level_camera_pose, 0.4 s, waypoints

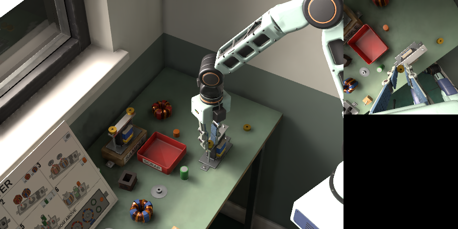R 81 1252 1085, 0 100 1, 84 0 54, 22. Camera 2120, -2 72 69, 100 3 0
R520813521500600501584500554022

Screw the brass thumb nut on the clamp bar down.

R520813521500600501598500481013
